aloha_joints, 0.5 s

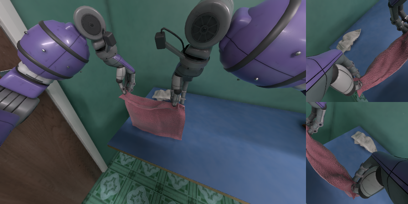R joints 130 21 -71 101 80 -99 71, 494 20 999, -27 4 -96, 95 14 -26, 4, tips 16 41 123, 20 60 125, 4 60 124, -13 57 122. L joints 114 51 -49 101 83 -103 25, 519 216 999, -27 3 -96, -89 37 26, 0, tips 16 -44 122, 21 -59 125, 4 -59 124, -12 -56 122. Torso joints 304. Base. Head 14 36. Camera 203 22 1202, 79 20 -58, 25 -97 0
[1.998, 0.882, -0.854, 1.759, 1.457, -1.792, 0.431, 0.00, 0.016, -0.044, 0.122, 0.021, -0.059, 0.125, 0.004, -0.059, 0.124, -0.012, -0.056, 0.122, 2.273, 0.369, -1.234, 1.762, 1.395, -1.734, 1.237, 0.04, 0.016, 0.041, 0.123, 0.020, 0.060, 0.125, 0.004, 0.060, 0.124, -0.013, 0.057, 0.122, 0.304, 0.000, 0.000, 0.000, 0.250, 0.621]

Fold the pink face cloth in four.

[1.974, 0.802, -0.894, 1.616, 1.370, -1.727, 0.346, 0.00, 0.017, -0.052, 0.119, 0.020, -0.051, 0.122, 0.004, -0.058, 0.123, -0.012, -0.056, 0.122, 2.221, 0.359, -1.267, 1.638, 1.323, -1.663, 1.119, 0.00, 0.017, 0.052, 0.118, 0.021, 0.050, 0.121, 0.004, 0.058, 0.123, -0.013, 0.057, 0.122, 0.304, 0.000, 0.000, 0.000, 0.253, 0.620]
